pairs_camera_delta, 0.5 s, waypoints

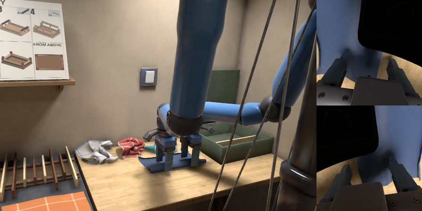R 134 231 1162, -5 96 26, -41 -26 87, 76. L 22 239 1111, -5 96 26, 41 26 -88, 76. Base. Camera 549, 5 -96 -26

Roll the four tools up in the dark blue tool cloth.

R: position x=+0 y=+14 z=+3 rotation rx=+0.0 ry=+0.0 rz=+0.1 | L: position x=-1 y=+14 z=+4 rotation rx=+0.1 ry=+0.0 rz=+0.0 | base forward=+0 left=+0 turn_left=+0.0
